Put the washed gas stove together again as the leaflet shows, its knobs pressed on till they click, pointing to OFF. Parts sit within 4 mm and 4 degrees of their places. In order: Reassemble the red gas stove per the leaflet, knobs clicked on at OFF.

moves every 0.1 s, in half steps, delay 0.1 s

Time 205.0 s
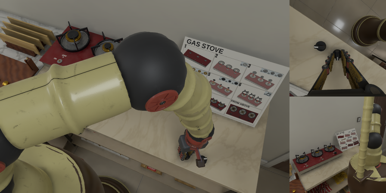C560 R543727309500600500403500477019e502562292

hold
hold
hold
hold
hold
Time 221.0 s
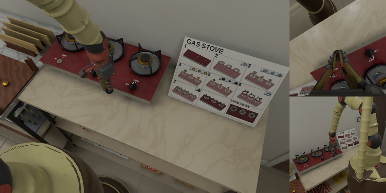C560 R455701378501600499431501572011e441540329

R413480565501482502500
R412482564502484504500
R410486565502484504500
R410488565501482502500
R411490566501482502500
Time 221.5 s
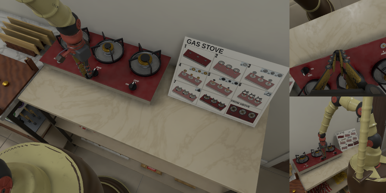C560 R431698396501600499420501560011e426542335

R411492566501482502500
R412494564501484502500
R412492564504484503500
R411492562502482504500
R412492561501482502500
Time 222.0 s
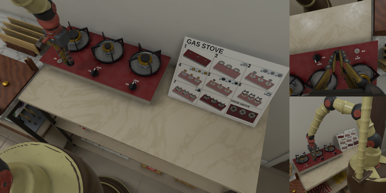C560 R406696413500600500411500546011e413549343

R419492557501484502500
R436492546503490501500
R456494528501494502500
R480500513
R496504502
